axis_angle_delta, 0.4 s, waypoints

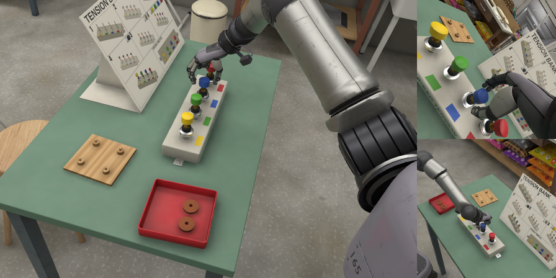R 272 -640 112, 0 0 -100, 99 -15 0, 45, tips 11 11 104, 20 68 105, 5 68 106, -8 35 52. Base. Camera 399 200 724, -13 -70 -70, -99 9 10

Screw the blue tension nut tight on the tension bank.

position: 0.0 0.0 0.5; rotation: 0.18 0.21 0.96 0.2; gripper: 4.6; thumb: 0.1 -0.1 0.1; index: 0.0 0.0 0.0; middle: 0.0 0.0 0.0; ring: 0.0 -0.1 0.4
base: 0.0 0.0 0.0
